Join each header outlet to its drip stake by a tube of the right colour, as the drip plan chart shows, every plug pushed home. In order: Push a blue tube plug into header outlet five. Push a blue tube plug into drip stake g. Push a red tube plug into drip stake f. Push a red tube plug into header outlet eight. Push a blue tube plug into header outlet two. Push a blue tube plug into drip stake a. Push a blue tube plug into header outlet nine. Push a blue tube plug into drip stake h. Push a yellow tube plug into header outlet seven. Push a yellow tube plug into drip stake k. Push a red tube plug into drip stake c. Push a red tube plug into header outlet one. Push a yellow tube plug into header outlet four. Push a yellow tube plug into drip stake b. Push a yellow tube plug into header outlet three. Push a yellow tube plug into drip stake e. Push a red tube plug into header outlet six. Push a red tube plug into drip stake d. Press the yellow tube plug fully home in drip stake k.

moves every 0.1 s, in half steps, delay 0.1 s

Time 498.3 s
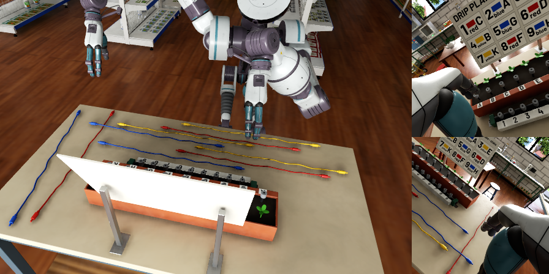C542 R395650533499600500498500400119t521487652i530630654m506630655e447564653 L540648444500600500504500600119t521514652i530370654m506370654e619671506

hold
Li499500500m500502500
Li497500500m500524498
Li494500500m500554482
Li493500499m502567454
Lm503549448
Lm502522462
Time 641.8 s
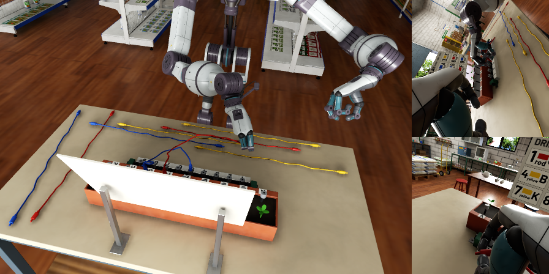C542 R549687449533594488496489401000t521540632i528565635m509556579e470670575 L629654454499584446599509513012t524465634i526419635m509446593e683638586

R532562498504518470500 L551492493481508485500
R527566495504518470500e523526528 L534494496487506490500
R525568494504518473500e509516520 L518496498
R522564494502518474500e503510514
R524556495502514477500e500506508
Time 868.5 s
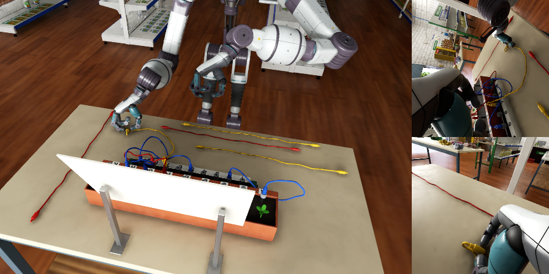C542 R420714502507593464400504491007t524538633i527576635m509555593e453696635 L507652481503577436600501505012t524465633i526419635m509446593e641627537

Rt500503500i500495500
Rt500503500i501495500
Rt500504500i501495500
Rt500502499i501497499m500500499
Rt500508496i501492496m500500496
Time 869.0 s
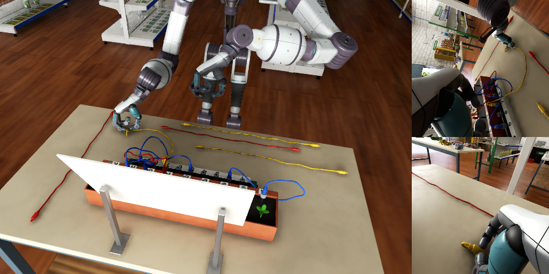C542 R420714502507593464400504491000t524542634i528570636m509555593e453696635 L507652481503577436600501505012t524465633i526419635m509446593e641627537

Rt501514493i502487492
Rt501515493i502486492m500500496
Rm500500496
Rt502514494m500500496
R500498500m500500496
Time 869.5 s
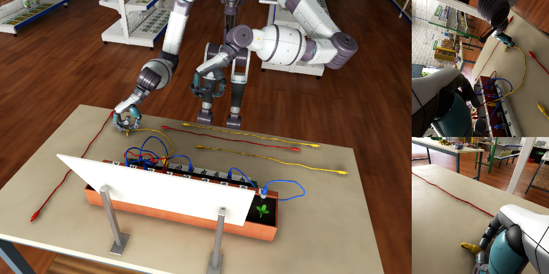C542 R420714502507593464400504491000t524543633i527569636m509555588e453696635 L506652481503577436600501505012t524465633i526419635m509446593e641627537

R499492499m500500496
R496480499
R493466502t502514493i503486492m500500496
R489454503
R485448505m500501497
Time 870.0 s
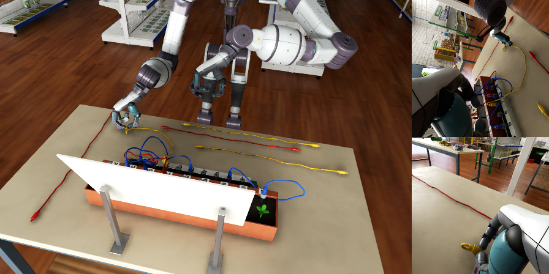C542 R420710502507593464400504491000t524544633i528569636m509555582e452696634 L506652481503577436600501505012t524465633i526419635m509446593e641627537

R486456503e480492489
R490472502
R494488500
hold
hold
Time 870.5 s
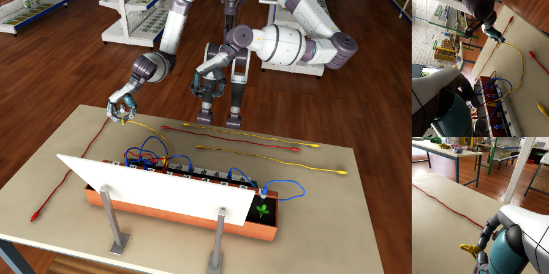C542 R416701503507593464400504492000t524544633i530569636m509556579e449694631 L506652481503577436600501505012t524465633i526419635m509446593e641627537

hold
R493498504501496501500
R483498509504490504500
R469496515509484505500
R457496522511478505500
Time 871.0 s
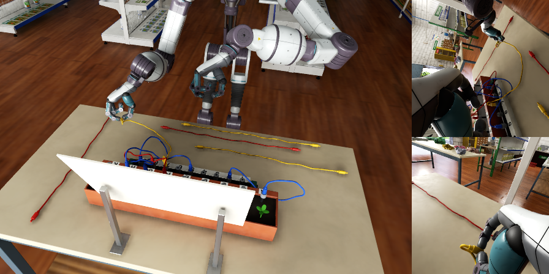C542 R414700504506594466401502487000t524544633i530569636m509556579e447694632 L507652481503577436600501505012t524465633i526419635m509446593e641627537

R450496527514474505500
R446496528516472507500
R446494528516470507500e426470532
R446494528516470507500
R446494528514470508500
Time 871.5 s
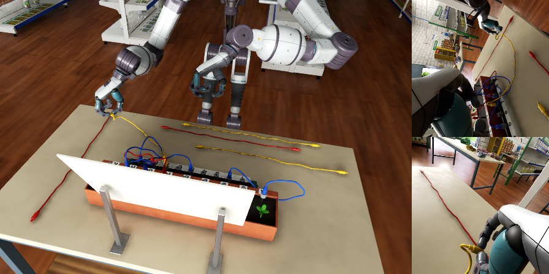C542 R401699512507598482407499462000t524544633i530569636m509556579e430688639 L506652481503577436600501505012t524465633i526419635m509446593e641627537

R447494530514472508500
R448494528514472508500
R450494527516474507500
R455496524511480505500
R461496521507484504500
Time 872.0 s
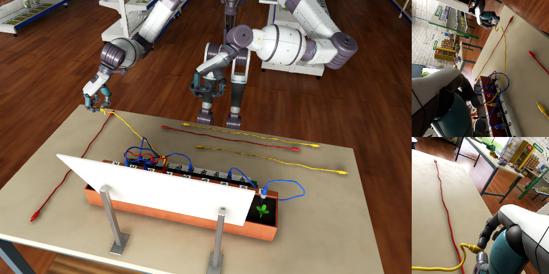C542 R387698520502600497420500440000t524544633i530569636m509556579e414679647 L506652481503577436600501505012t524465633i526419635m509446593e641627537

R466498518504490501500
R472496515503496500500
R476498513501498501500
R478498512501498501500
R483498509
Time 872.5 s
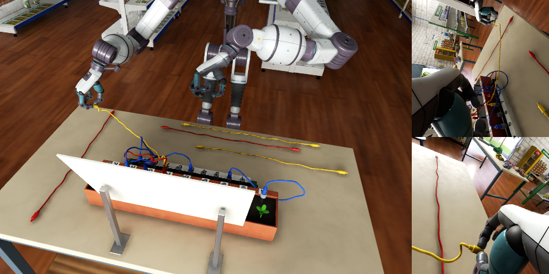C542 R379697524500600500424500435000t524544633i530569636m509556579e408675651 L506652481503577436600501505012t524465633i526419635m509446593e641627537

R489498506500498500500
hold
hold
R500500500
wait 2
R497500500
R493500502
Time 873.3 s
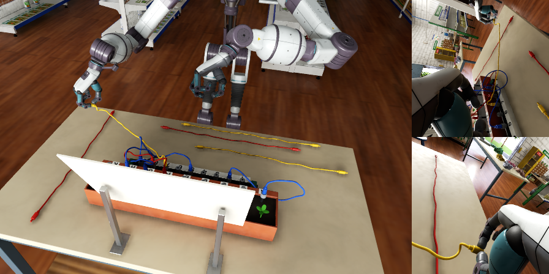C542 R377697525500600501425500434000t524544633i530569636m509556579e407674653 L506652481503577436600501505012t524465633i526419635m509446593e641627537

R489500503
R485500505
R482500505e489490506
R483500503
R487500502
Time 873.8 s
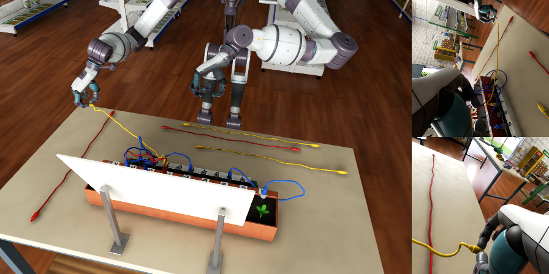C542 R373697526500600501425501434000t524544633i530569636m509556579e406673654 L506652481503577436600501505012t524465633i526419635m509446593e641627537

R492500503
hold
hold
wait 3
R503500500 B500499500
R504500498 B500498500
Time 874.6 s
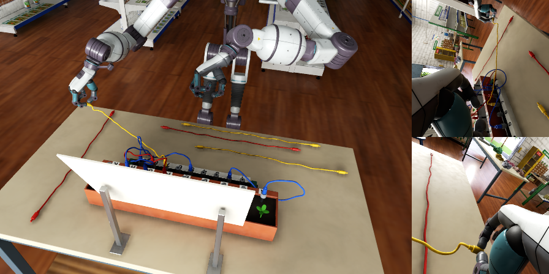C542 R371697526500600501425500434000t524544633i530569636m509556579e405672654 L506652481503577436600501505012t524465633i526419635m509446593e641627537

R504500498 B500497500
R507500498 B500496500
R510502498 B500495500
R513502498 B500494500
R514500497 B500493500
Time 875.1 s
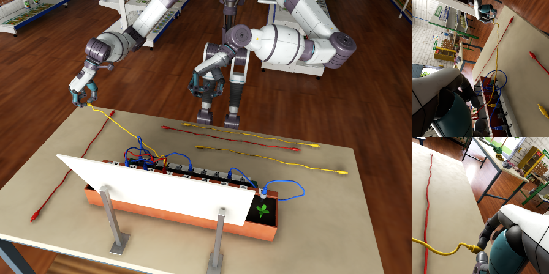C542 R372697526500600501425500434000t524544633i530569636m509556579e404673654 L505652481503577436600501505012t524465633i526419635m509446593e639627537

R514500497 B500492500
R515500495 B500491500
R518500495 B500491500
R521500495 B500490500
R523500497 B500489499
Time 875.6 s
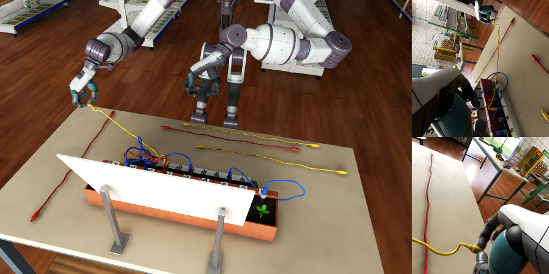C542 R372697526500600500425500434000t524544633i530569636m509556579e401674654 L500652482503577436600501505012t524465633i526419635m509446593e635627538

R524500495 B500488499
R524500495 B500487500
R525502494 B500487500
R528502494 B500486500
R530500495 B500485500
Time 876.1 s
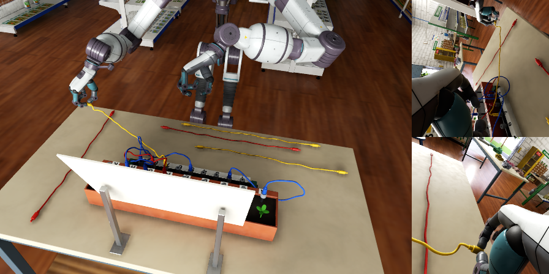C542 R372697526500600500425500434000t524544633i530569636m509556579e397676654 L494652483503577436600501505012t524465633i526419635m509446593e628627539

R530498495 B500485500
R531500494 B500485500
R532502492 L500500500 B500484500
R532500492 B500483500
R532500492 B500483499
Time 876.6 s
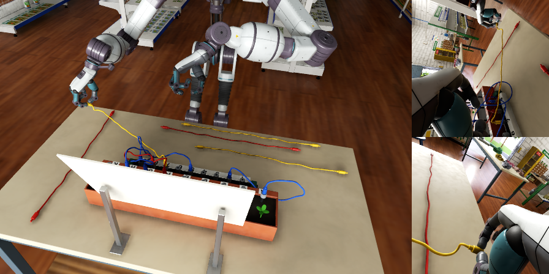C542 R372697526500600500425500434000t524544633i530569636m509556579e392678653 L486652485503577436600501505012t524465633i526419635m509446593e620627541

R534500494 B500483499
R534500494e507504490 B500483500
R534500494 B500483500
R535500492 B500482500
R535500492 B500482500
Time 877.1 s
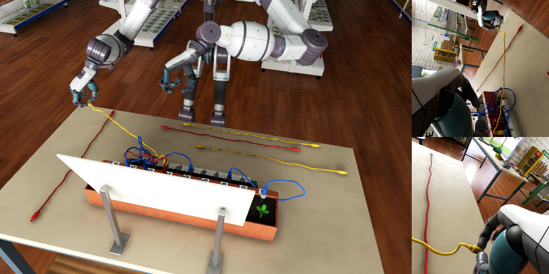C542 R372697527500600500425500434000t524544633i530569636m509556579e386680653 L477652487503577436600501505012t524465633i526419635m509446593e611627543

R532500492 B500483500
R534502494 B500483499
R535500492 B500483499
R535500492 B500483500
R534500494 B500483500
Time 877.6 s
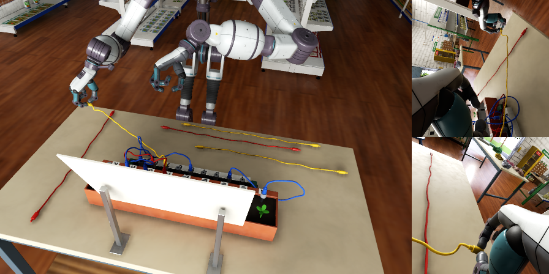C542 R372697527500600500424500434000t524544633i530569636m509556579e381682652 L467652489503577436600501505012t524465633i526419635m509446593e602627544

R532500492 B500483500
R532500492 B500484500
R531500494 B500484500
R531500494 B500485500
R528500494 B500485500
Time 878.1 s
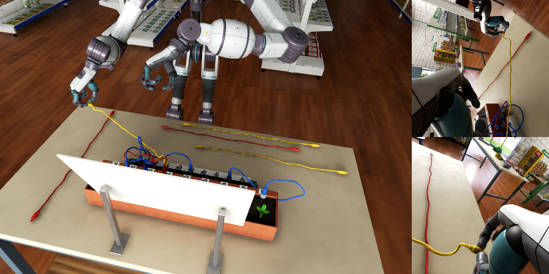C542 R372697527500600500424500434000t524544633i530569636m509556579e376684651 L459652491503577436600501505012t524465633i526419635m509446593e593627546

R528502494e507502487 B501486500
R527500495 B501486499
R524500495 B500487499
R524500495 B500488500
R524498495 B500489500
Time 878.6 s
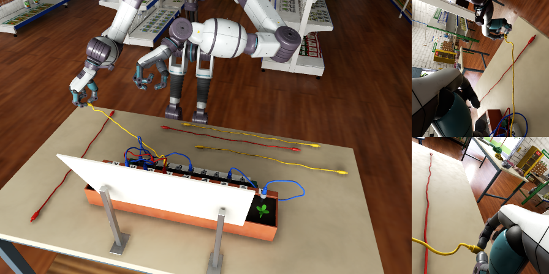C542 R372697527500600500424500435000t524544633i530569636m509556579e371686649 L451652492503577436600501505012t524465633i526419635m509446593e585627547

R522498494 B500490500
R520500494 B500490500
R517502497 B500491500
R516500498 B500492500
R513500498 B500493500
